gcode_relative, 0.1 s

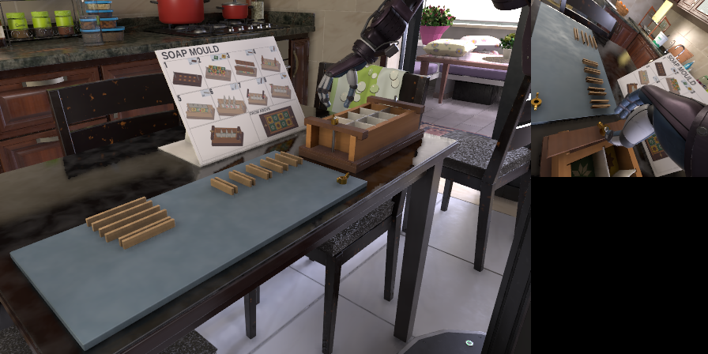R 273 -403 913, 8 2 -100, 96 -27 7, 32, tips 13 17 104, 18 61 105, 4 62 105, -10 62 102, -24 64 92. Base. Camera 719 471 1166, -27 -87 -42, -96 30 -1

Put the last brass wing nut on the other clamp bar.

G91 G1 X-0.9 Y-0.2 Z1.1 A0.1 B-0.6 C4.1 S32.1
